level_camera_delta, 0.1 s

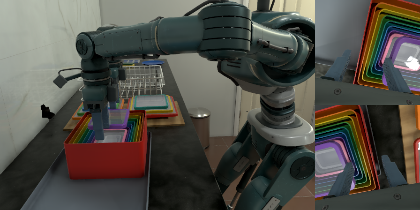R -149 271 805, 0 100 2, 1 -2 100, 52. L -148 272 600, 0 100 0, 0 0 100, 60. Base. Camera 415, -1 33 94, 100 3 0

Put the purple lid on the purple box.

R499501493498500501501 L499501499501501500501 B500500500
